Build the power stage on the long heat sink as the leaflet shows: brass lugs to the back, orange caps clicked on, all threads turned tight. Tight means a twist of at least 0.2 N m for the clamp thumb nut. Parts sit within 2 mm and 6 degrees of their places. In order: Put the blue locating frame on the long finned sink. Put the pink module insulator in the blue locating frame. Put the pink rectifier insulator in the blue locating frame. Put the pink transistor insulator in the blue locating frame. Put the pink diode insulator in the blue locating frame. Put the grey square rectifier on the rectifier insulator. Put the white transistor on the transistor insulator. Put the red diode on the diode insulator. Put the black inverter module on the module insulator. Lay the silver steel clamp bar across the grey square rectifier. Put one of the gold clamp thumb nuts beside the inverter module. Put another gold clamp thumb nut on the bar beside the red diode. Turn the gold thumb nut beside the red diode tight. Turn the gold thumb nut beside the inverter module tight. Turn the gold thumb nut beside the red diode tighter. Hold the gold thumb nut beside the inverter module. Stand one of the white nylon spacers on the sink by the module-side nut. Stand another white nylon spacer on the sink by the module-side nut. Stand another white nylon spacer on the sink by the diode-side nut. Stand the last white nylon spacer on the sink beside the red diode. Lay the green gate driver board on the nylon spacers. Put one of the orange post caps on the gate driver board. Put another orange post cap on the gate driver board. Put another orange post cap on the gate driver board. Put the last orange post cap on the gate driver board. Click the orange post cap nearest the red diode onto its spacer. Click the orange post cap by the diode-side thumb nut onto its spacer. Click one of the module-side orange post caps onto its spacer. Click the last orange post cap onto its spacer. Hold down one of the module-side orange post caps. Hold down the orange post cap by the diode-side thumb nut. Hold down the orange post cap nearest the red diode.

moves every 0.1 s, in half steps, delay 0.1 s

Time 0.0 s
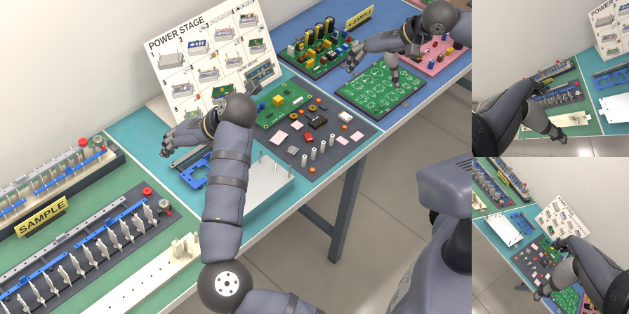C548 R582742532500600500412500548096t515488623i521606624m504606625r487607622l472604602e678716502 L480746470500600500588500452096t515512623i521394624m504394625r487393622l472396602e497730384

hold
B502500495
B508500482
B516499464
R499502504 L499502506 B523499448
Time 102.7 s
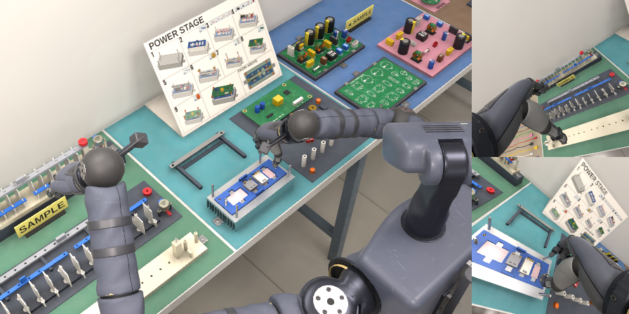C548 R525805527504600502440501580029t515517624i515577625m506544573r490540563l479539558e610783533 L427746439500600500578500437096t515512623i521394624m504394625r487393622l472396602e462745361

R561500582504518493500r500500502
R561502582504516493500r500500502
R561502582504516493500e558484511
R561504582505518495500e558482509
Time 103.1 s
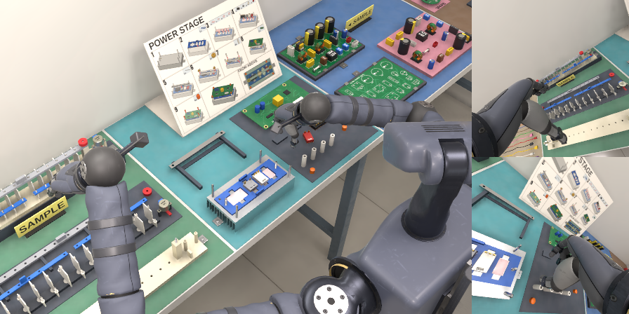C548 R539805545510599504450501587029t515517624i515577625m506544574r490540565l479539559e623780536 L427746439500600500578500437096t515512623i521394624m504394625r487393622l472396602e462745361

R558512581503518495500
R558524577502518493500
R549544566504518493500
R537558551504516493500
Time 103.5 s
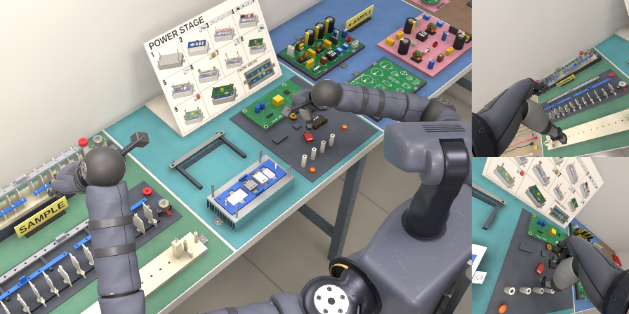C548 R551810561515599505463501593029t515517624i515577625m506544574r490540566l479539559e632779536 L427746439500600500578500437096t515512623i521394624m504394625r487393622l472396602e462745361

R524562531505512495500
R512554518503508497500
R504544507
R500530502
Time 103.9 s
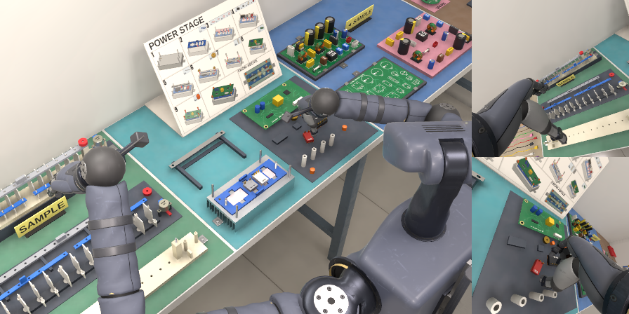C548 R554822566518598505469501595029t515517624i515577625m506544574r490540566l479539559e634783534 L427746439500600500578500437096t515512623i521394624m504394625r487393622l472396602e462745361

R500516500
hold
R500500500500502500500
hold
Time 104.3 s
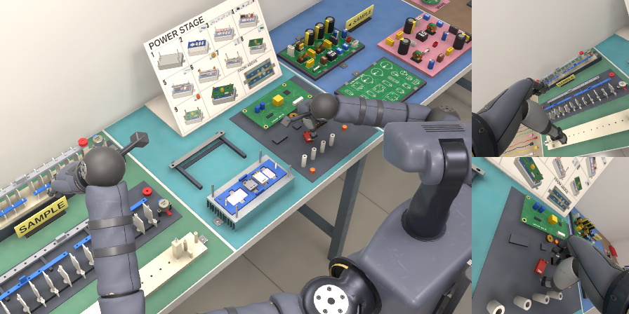C548 R554824566518598505469500595029t515517624i515577625m506544574r490540566l479539559e634784534 L427746439500600500578500437096t515512623i521394624m504394625r487393622l472396602e462745361

hold
R500510498t500501500i500499500
R500520498502500500500t500505500i500495500m500500499r500500499
R500524498t500501500i500499500m500500501r500500501
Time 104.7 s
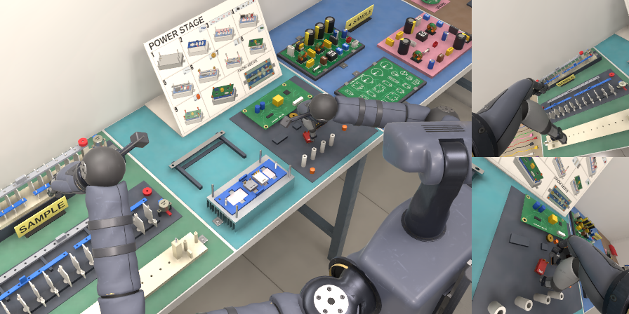C548 R554826566518598506469500595027t515518624i515576625m506544574r490540565l479539559e634785533 L427746439500600500578500437096t515512623i521394624m504394625r487393622l472396602e462745361

R500518500
R500514500m500500501
R500510500
hold
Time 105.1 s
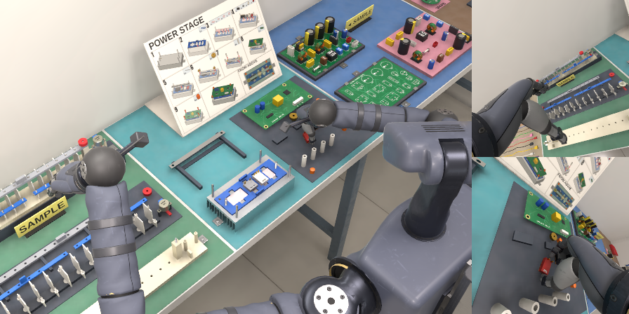C548 R554829566518598506469500595027t515518624i515576625m506544575r490540566l479539559e634786533 L427746439500600500578500437096t515512623i521394624m504394625r487393622l472396602e462745361

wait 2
Rt500505500i500495500
R500502500
Rt500505500i500495500
Rt500504500i500495500
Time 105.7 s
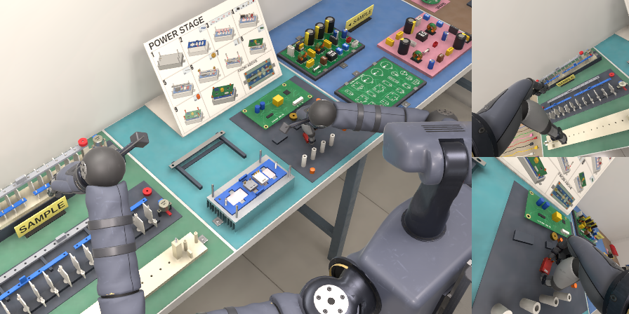C548 R554830566518598506469500595021t515522624i515572625m506544574r490540566l479539559e634786533 L427746439500600500578500437096t515512623i521394624m504394625r487393622l472396602e462745361

Rt500504500i500495500
Rt500499500i500499500
Rt500504499i500496499m500500499r500500499
Rt501508498i501492498m500500497r500500497l500501498
Rt501510498i501491498l501500497
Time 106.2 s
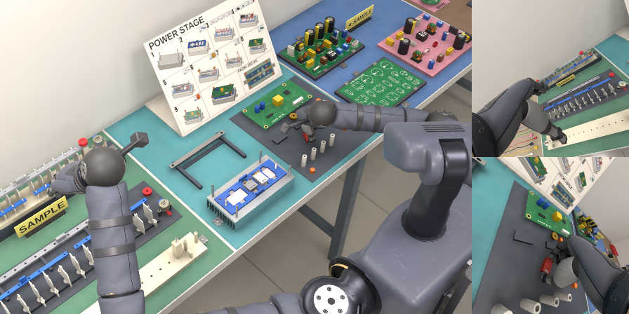C548 R554830566518598506469500595019t515523624i515570626m506544574r490540566l479539559e634786533 L427746439500600500578500437096t515512623i521394624m504394625r487393622l472396602e462745361

Rt500510498i501490498m500500497r500500497l501500497
Rm500500497r500500497l501500498
Rm500500497r500500497l500500498
Rt501510498m500500497r500500497l500500498
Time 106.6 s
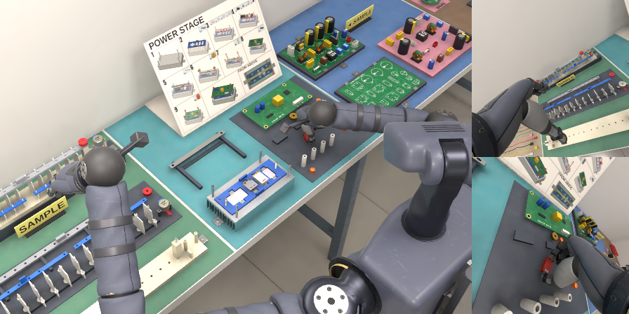C548 R554830566518598506469500595017t515524624i515569625m506544570r491540562l480539556e634786533 L427746439500600500578500437096t515512623i521394624m504394625r487393622l472396602e462745361

hold
R502492500m500500497r500500497l500501498
R502480500e499486506
R499464496501496498500m500500497r499501498l500501498
R494446493503492497500
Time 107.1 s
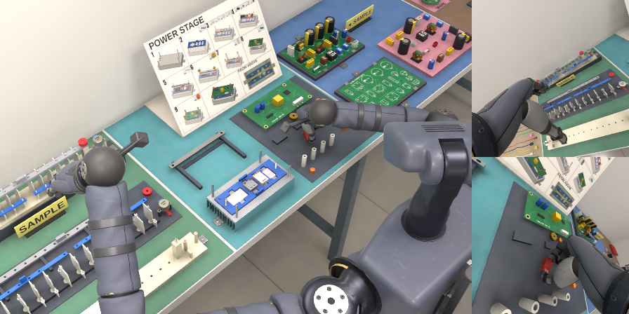C548 R554827566518598506469500595017t515524624i515569625m506544566r491540558l479540553e634784534 L427746439500600500578500437096t515512623i521394624m504394625r487393622l472396602e462745361

R488432482504488499500m500501498r500501499l500501499
R476424467506484499500
R462434445505480497500m500501498r500501499l500501499
R451452432505480497500
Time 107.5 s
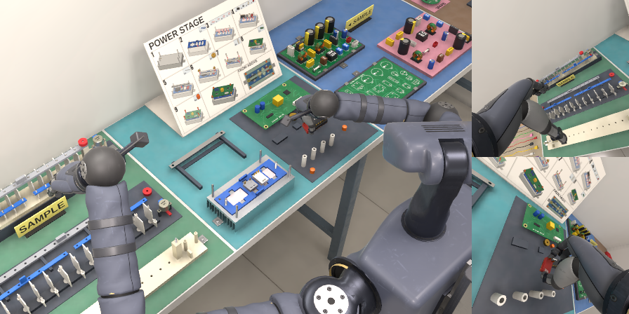C548 R552815562519598511461497592017t515524624i515569625m506545564r490541557l479541552e632781535 L427746439500600500578500437096t515512623i521394624m504394625r487393622l472396602e462745361

R444472423505480497500e443494501
R443488417507480496500r499502499e438498498
R443496415507480496500
R441500416505480497500
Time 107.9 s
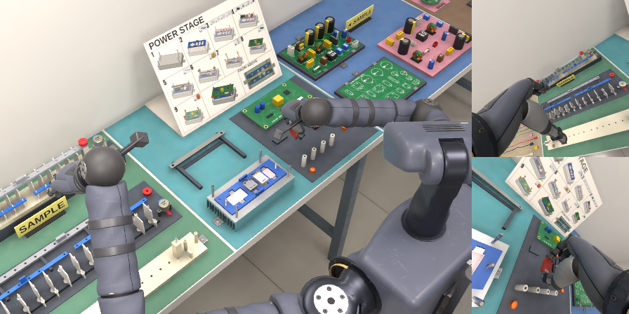C548 R539808544519596519446494584017t515524624i515569625m506545562r490542556l478542551e617780535 L427746439500600500578500437096t515512623i521394624m504394625r487393622l472396602e462745361

R442502419505480497500
R447510424505482497500
R456518437505484497500
R467528450504486499500e466510486
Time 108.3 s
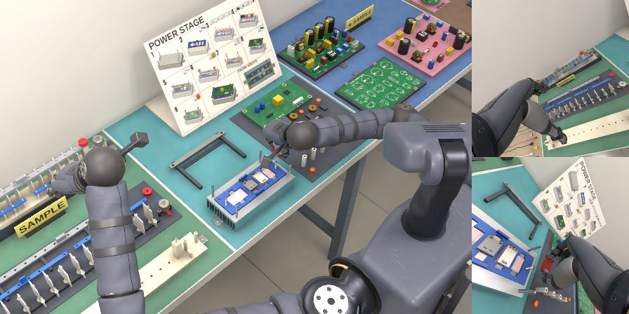C548 R527809528518595526435492576017t515524624i515569625m506545562r490543556l478542551e604783531 L427746439500600500578500437096t515512623i521394624m504394625r487393622l472396602e462745361

R480532468502490500500
R490528486
R497520497
hold
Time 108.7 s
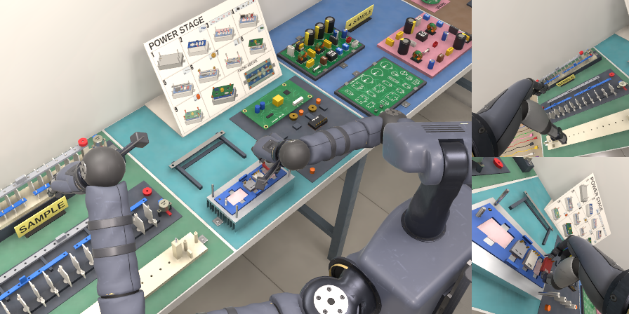C548 R523815522517594529431491572017t515524624i515569625m506545562r490543556l478542551e601785530 L427746439500600500578500437096t515512623i521394624m504394625r487393622l472396602e462745361

hold
hold
hold
R502506500502500501500
R502512500504500501500
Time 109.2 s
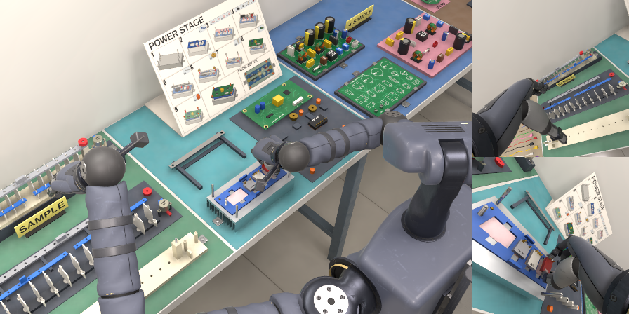C548 R523816522517594529431490572017t515524624i515569625m506545562r490543556l478542551e602786530 L427746439500600500578500437096t515512623i521394624m504394625r487393622l472396602e462745361

R502514500
R502508500
R503506497
R503502497
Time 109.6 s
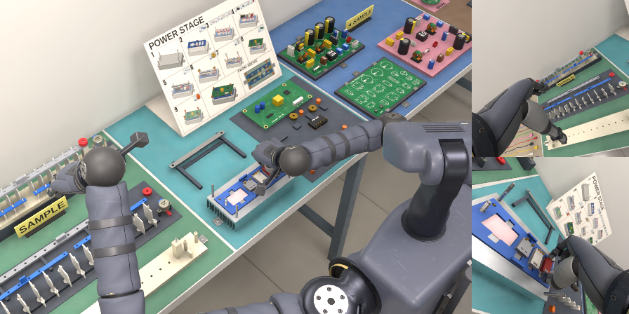C548 R523818522517594530431489571017t515524624i515569625m506545562r490543556l478542551e602786529 L427746439500600500578500437096t515512623i521394624m504394625r487393622l472396602e462745361

R500502500494500493500
R497502503487500489500
R494500501489500490500
R496500499495498497500
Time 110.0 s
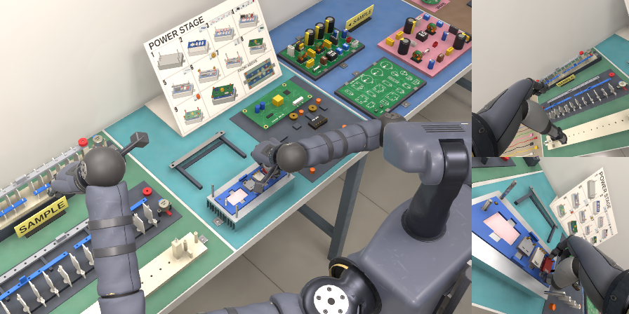C548 R523818522522594525431497572017t515524624i515569625m506545562r490543556l478542551e601786529 L427746439500600500578500437096t515512623i521394624m504394625r487393622l472396602e462745361

R498500500495498505500
R502500501490500511500
R505500503487500513500
R505500505487500513500
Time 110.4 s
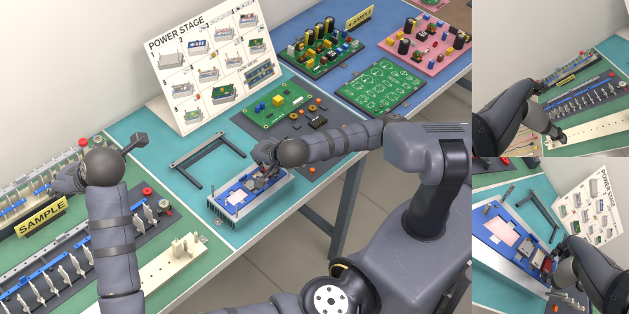C548 R523819522516597519430498571017t515524624i515569625m506545562r490543556l478542551e604788530 L427746439500600500578500437096t515512623i521394624m504394625r487393622l472396602e462745361

R503498503
R502500501
hold
hold
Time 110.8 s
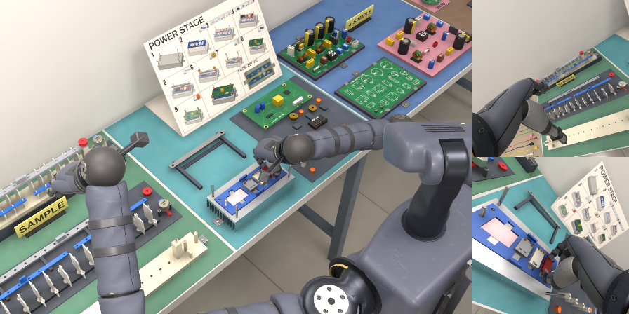C548 R523819522513598516430498572017t515524624i515569625m506545562r490543556l478542551e607788530 L427746439500600500578500437096t515512623i521394624m504394625r487393622l472396602e462745361

hold
Rt500507499i501493499
Rt500502500i500498500
Rt500499500i500501500
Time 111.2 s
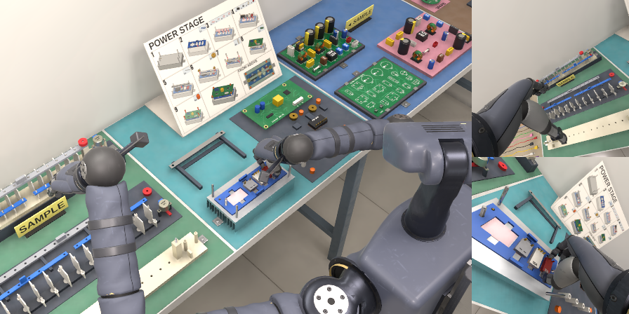C548 R523819522513598516430498572018t515524624i515569625m506545562r490543556l478542551e607788530 L427746439500600500578500437096t515512623i521394624m504394625r487393622l472396602e462745361

Rt500498500i500502500
Rt500497500i500503500
Rt500496500i500504500
R502500500t500495500
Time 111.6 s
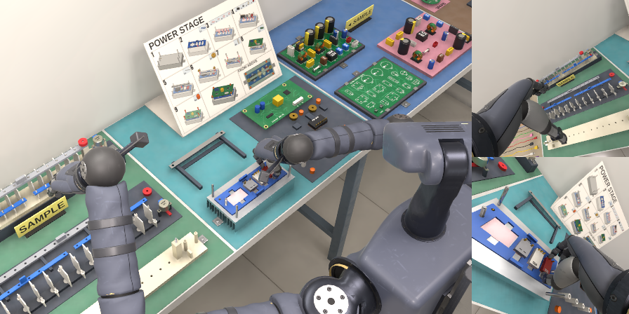C548 R523818522513598516430498572022t515522624i515573626m506545562r490543556l478542551e607788530 L427746439500600500578500437096t515512623i521394624m504394625r487393622l472396602e462745361

hold
Rt500495500
Rt500495500
R502500500t500494501
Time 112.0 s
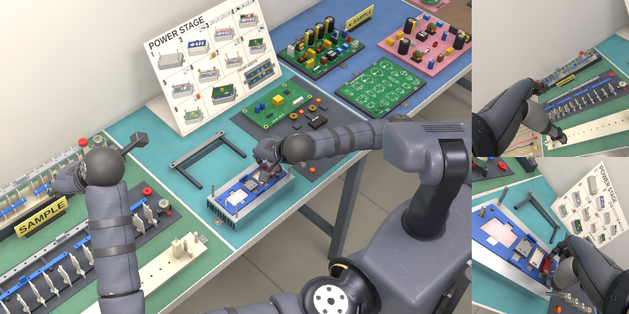C548 R523818522513598516430498572023t515521624i515575626m506545562r490543556l478542551e607788530 L427746439500600500578500437096t515512623i521394624m504394625r487393622l472396602e462745361

R502494500t500494501
R502486500
R500476500t500498500m500499502r500499502l500499501
R500472500t500502500m500499507r500498504l500499504
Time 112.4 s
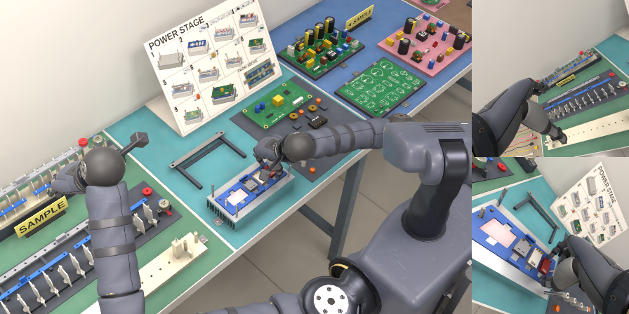C548 R524816522513598516430498572029t515516625i515575626m506545563r490543556l478541551e606787530 L427746439500600500578500437096t515512623i521394624m504394625r487393622l472396602e462745361

R500482500m500499509r500499503l500499503
Rm500499507r500499506l501499505
Rm500500505
Rm500500503r500499505l500500503
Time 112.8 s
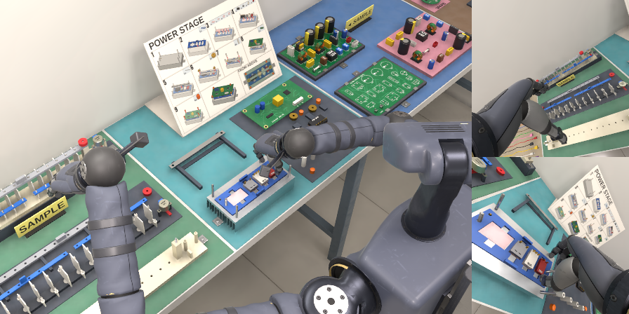C548 R524814522513598516430498572026t515518625i515575626m506543572r490541563l478540556e606786531 L427746439500600500578500437096t515512623i521394624m504394625r487393622l472396602e462745361

R500496500t500497500i500504500l500500502e501492504
R500486500498492500500t500489500i500511500r500500502
R500474502496482501500m500500501l501500501
R506462509496472501500l501500501
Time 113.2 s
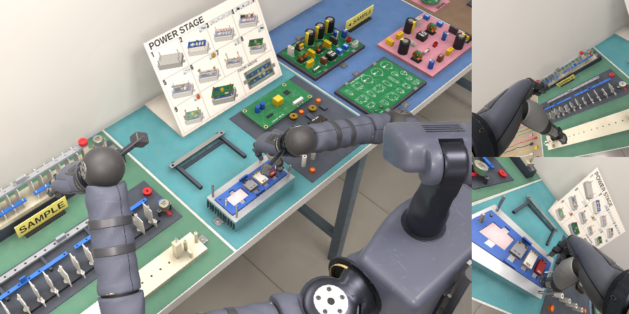C548 R523811522512598515426499567038t515510625i515584626m506543574r490540565l478540558e607784532 L427746439500600500578500437096t515512623i521394624m504394625r487393622l472396602e462745361

R515458521496464501500
R534470545494460499500l500499501
R547488569494460499500
R557498581494462499500
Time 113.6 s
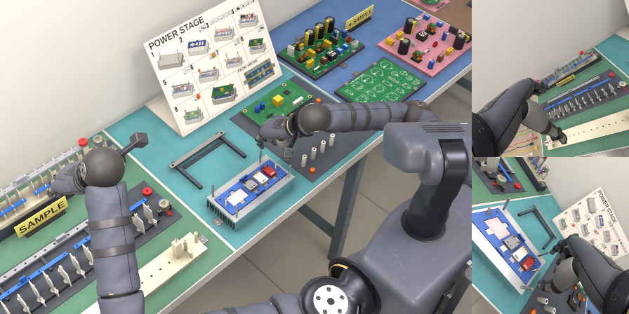C548 R529805531508599514410501544042t515507625i515586626m506543574r490540566l478539559e622780536 L427746439500600500578500437096t515512623i521394624m504394625r487393622l472396602e462745361

R557502583494462499500
R557500581494460499500
R554500580494460501500
R555500581494462501500
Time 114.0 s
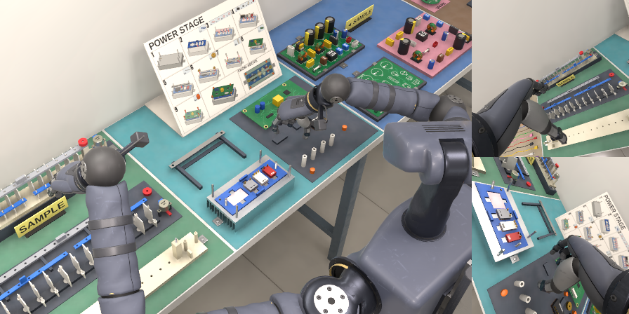C548 R541805548504599512401502517042t515507625i515586626m506543574r490540566l478539560e640776536 L427746439500600500578500437096t515512623i521394624m504394625r487393622l472396602e462745361

R555502581494462499500
R555502581496460499500
R554504580496460499500
R554516578496460499500
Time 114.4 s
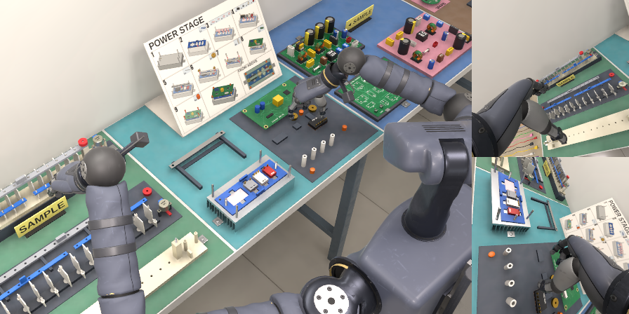C548 R553805566502600508401503489042t515507625i515586626m506543574r490540566l478539560e645774535 L427746439500600500578500437096t515512623i521394624m504394625r487393622l472396602e462745361

R549528575494460499500
R542546564494460499500
R533556550496460499500
R520560532496460499500
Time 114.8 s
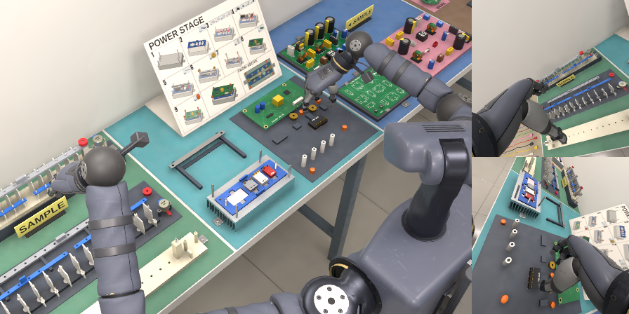C548 R561812578500600504407501464042t515507625i515586626m506543574r490540566l478539560e641775536 L427746439500600500578500437096t515512623i521394624m504394625r487393622l472396602e462745361

R511552518496460499500
R504540507496460499500
R503528503498464500500
R500514500498476500500
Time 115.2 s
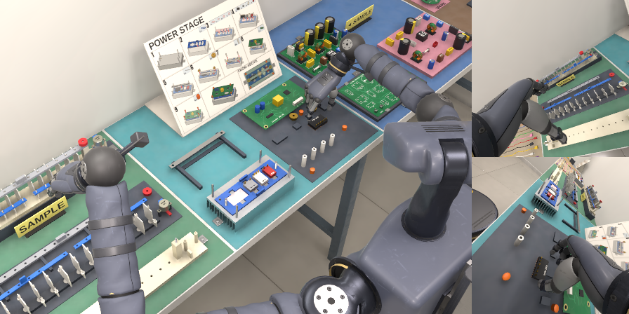C548 R563823581499600500423499436042t515507625i515586626m506543574r490540566l478539560e626776537 L427746439500600500578500437096t515512623i521394624m504394625r487393622l472396602e462745361

hold
hold
hold
hold
R500514502501500498500
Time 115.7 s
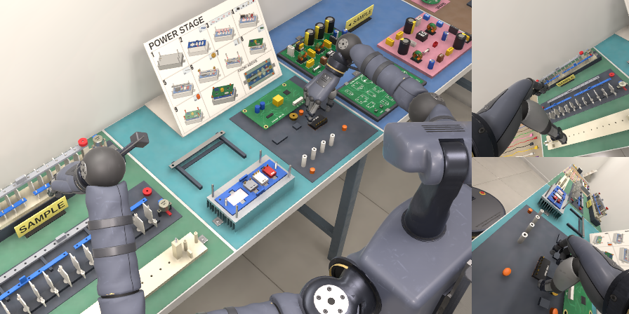C548 R563824581499600499426499433042t515507625i515586626m506543574r490540566l478539560e624775537 L427746439500600500578500437096t515512623i521394624m504394625r487393622l472396602e462745361

R500524502
R500526502
R500520502
R498516500502500500500
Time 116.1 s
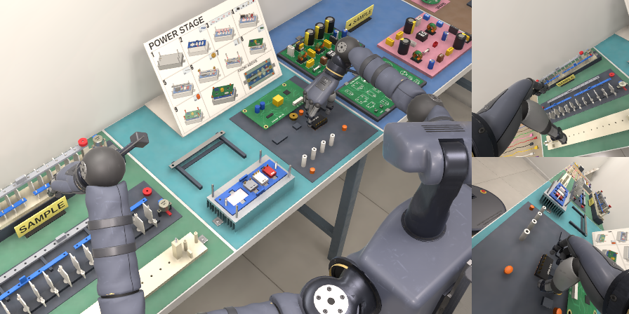C548 R563828582500600500426500433042t515507625i515586626m506543574r490540566l478539560e622777537 L427746439500600500578500437096t515512623i521394624m504394625r487393622l472396602e462745361

R498512500
hold
hold
hold
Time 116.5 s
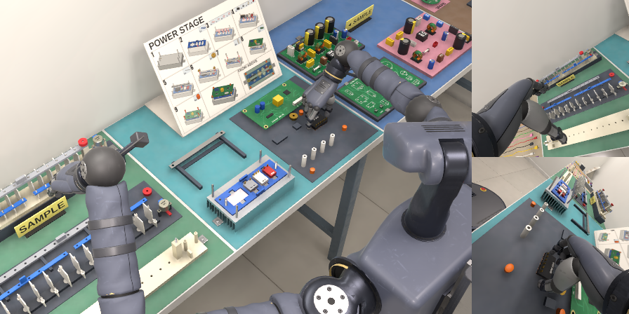C548 R563830582500600501426501433042t515507625i515586626m506543574r490540566l478539560e622777537 L427746439500600500578500437096t515512623i521394624m504394625r487393622l472396602e462745361

R502498500t500504500i500496500
hold
R500498500t500504500i500496500
Rt500504500i500496500
Ri500495500
